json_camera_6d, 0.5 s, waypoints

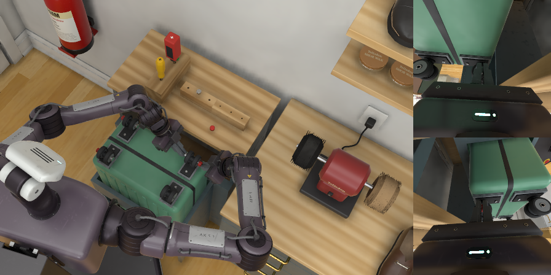R -4 102 1734, -54 3 84, -53 77 -36, 3. L -89 51 1754, 47 62 63, 53 -77 36, 3. Base. Camera 2448, 3 -41 -91
{"right": {"position": [-0.004, 0.102, 1.734], "rotation": [0.655, 0.642, 0.399, -0.530, 0.767, -0.363], "gripper": 0.003}, "left": {"position": [-0.089, 0.051, 1.754], "rotation": [-0.708, -0.159, 0.688, 0.526, -0.769, 0.364], "gripper": 0.003}, "base": [0.000, 0.000, 0.000]}

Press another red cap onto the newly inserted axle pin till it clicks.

{"right": {"position": [-0.013, 0.097, 1.734], "rotation": [0.654, 0.638, 0.406, -0.527, 0.769, -0.361], "gripper": 0.007}, "left": {"position": [-0.080, 0.057, 1.750], "rotation": [-0.701, -0.156, 0.696, 0.529, -0.768, 0.361], "gripper": 0.007}, "base": [0.000, 0.000, 0.000]}
